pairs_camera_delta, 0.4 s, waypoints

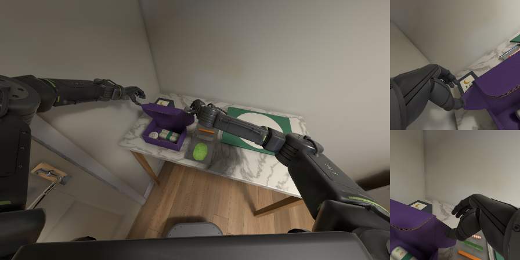R -20 -97 653, -51 23 83, 27 -87 40, 34, tips 13 16 104, 17 62 105, 3 63 106, -10 63 102, -23 65 92. L -290 -159 702, 23 47 85, -27 87 -40, 34, tips 13 -16 104, 17 -63 105, 3 -63 105, -11 -63 102, -24 -65 92. Base. Head -2 50. Camera 656, 0 -64 -77

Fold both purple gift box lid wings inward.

R: position x=-1 y=+28 z=+40 rotation rx=+0.0 ry=+0.3 rz=+0.2 grip=-1 thumb thumb_x=+0 thumb_y=+0 thumb_z=+0 index index_x=+0 index_y=-1 index_z=+0 middle middle_x=+0 middle_y=-1 middle_z=+0 ring ring_x=+0 ring_y=+0 ring_z=+0 little little_x=+0 little_y=+0 little_z=+0 | L: position x=+3 y=+28 z=+41 rotation rx=-0.1 ry=+0.4 rz=+0.4 grip=-1 thumb thumb_x=+0 thumb_y=+0 thumb_z=+0 index index_x=+0 index_y=+0 index_z=+0 middle middle_x=+0 middle_y=+0 middle_z=+0 ring ring_x=+0 ring_y=+1 ring_z=+0 little little_x=+0 little_y=+0 little_z=+0 | base forward=+0 left=+0 turn_left=+0.0 | head pan=+0.1 tilt=+0.0
